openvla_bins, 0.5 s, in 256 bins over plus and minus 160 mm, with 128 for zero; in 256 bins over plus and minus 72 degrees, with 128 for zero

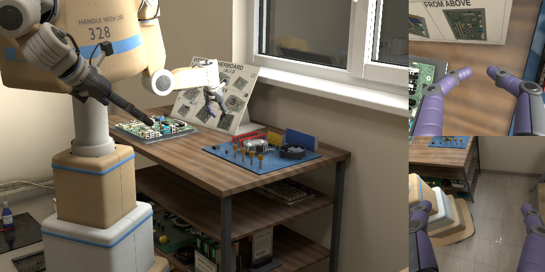R -167 -54 1112, 48 44 76, 71 32 -63, 126, tips 0 -74 146, 0 74 147. L 51 -80 2111, 14 71 69, 75 38 -54, 20, tips 0 22 145, 0 -14 145. Base. Camera 651, -1 -95 -30

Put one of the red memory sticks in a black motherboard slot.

128 128 128 128 128 128 255 128 128 128 128 128 128 181 141 90 136 143 120 37 128 127 129 128 121 130 128 128 128
